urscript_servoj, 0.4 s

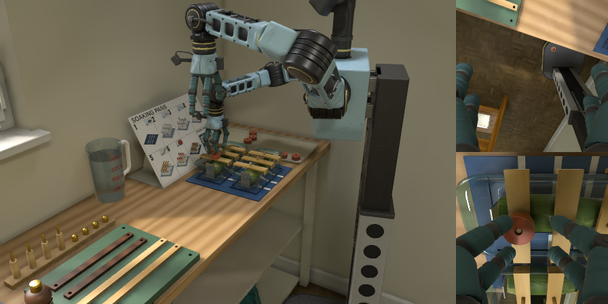R joints 69 32 -80 88 -108 88 -21, 504 -126 130, 0 0 -100, -26 -97 0, 36, tips 19 -26 131, 19 26 131, -19 26 131, -19 -26 131. L joints -4 125 26 104 129 -99 117, 385 342 465, 0 0 -100, 0 -100 0, 112, tips 19 66 131, 19 -66 131, -19 -66 131, -19 66 131. Torso joints 829. Base. Camera 33 1412 824, 24 -88 -41, -97 -26 -2
servoj([1.1986, 0.5593, -1.3924, 1.5296, -1.8862, 1.5345, -0.3599]) # right
rq_move(172) # right
set_thumb([0.019, -0.026, 0.131]) # right
set_index([0.019, 0.026, 0.131]) # right
set_middle([-0.019, 0.026, 0.131]) # right
set_ring([-0.019, -0.026, 0.131]) # right
servoj([-0.0629, 2.1756, 0.4571, 1.8186, 2.2571, -1.7279, 2.0393]) # left
rq_move(0) # left
set_thumb([0.019, 0.066, 0.131]) # left
set_index([0.019, -0.066, 0.131]) # left
set_middle([-0.019, -0.066, 0.131]) # left
set_ring([-0.019, 0.066, 0.131]) # left
set_torso([0.829])
set_base([0.000, 0.000, 0.0000])

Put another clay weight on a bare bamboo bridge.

servoj([1.1684, 0.8589, -1.3590, 1.6596, -1.8392, 1.5021, -0.5250]) # right
rq_move(174) # right
set_index([0.019, 0.025, 0.131]) # right
set_ring([-0.019, -0.027, 0.131]) # right
set_base([0.000, 0.000, -0.0003])
